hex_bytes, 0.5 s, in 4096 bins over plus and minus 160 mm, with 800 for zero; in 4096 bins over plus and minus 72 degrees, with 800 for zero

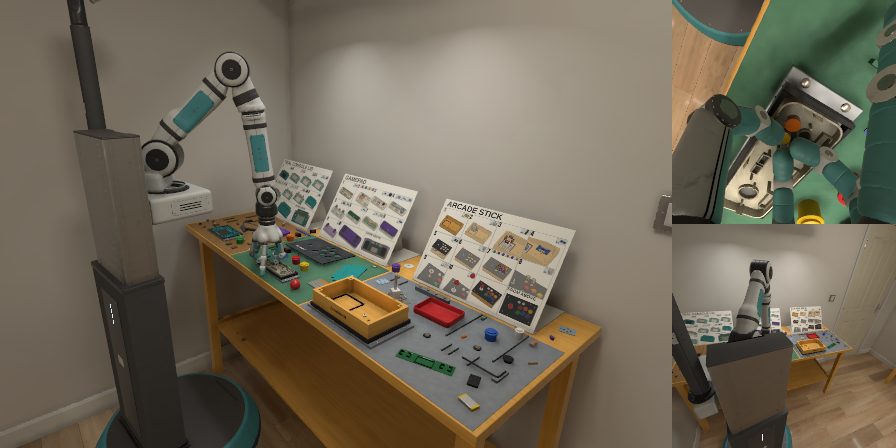R -239 592 1336, -1 100 -1, 96 2 28, 11, tips 0 -13 133, 105 -34 136, 8 10 134, -9 11 133, -104 -33 137. Base. Camera 1465, 0 31 95, 100 -1 0

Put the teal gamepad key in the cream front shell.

8037FC7A5800800800EBA8008008008118037EF7F87F97F28038077F27C77F07C6800800800
